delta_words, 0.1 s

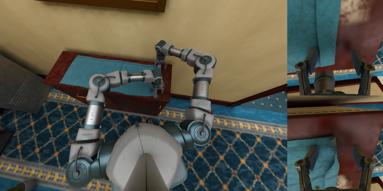R 154 716 566, 15 99 -2, 98 -15 -15, 70. L 108 714 323, 15 99 -3, 98 -15 -16, 70. Base. Head -16 68. Camera 1577, 0 93 37, 100 0 0

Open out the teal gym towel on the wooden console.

R right 25 up 7 near 3 tipaway 0 L right 23 up 6 near 5 tipaway 0 B500500500
